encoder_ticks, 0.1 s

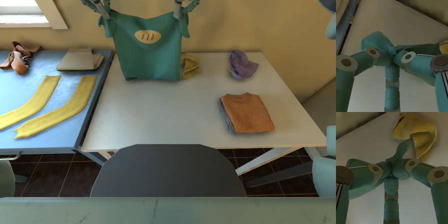R joints 119 15 -97 78 -123 96 0, 649 -46 1107, 58 0 -81, -66 -58 -47, 2, tips 0 -10 143, 8 4 142, -7 3 142. L joints 107 36 -77 86 -141 111 -22, 647 216 1107, 58 0 -82, 67 -57 48, 1, tips 0 10 143, 7 -4 142, -7 -3 142. Torso joints 259. Base. Head 0 54. Camera 99 1 1284, 58 0 -82, 0 -100 0
3404,2214,943,2932,646,3138,2042,2,0,-10,143,8,4,142,-7,3,142,3271,2454,1174,3032,444,3316,1798,1,0,10,143,7,-4,142,-7,-3,142,259,0,0,2048,2048,2666

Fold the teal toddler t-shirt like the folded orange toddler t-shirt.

3401,2242,943,3031,627,3145,2112,27,0,15,126,-20,-12,116,23,-13,114,3255,2489,1177,3124,437,3329,1846,29,0,-15,125,-23,13,114,23,13,114,259,0,0,2048,2049,2666
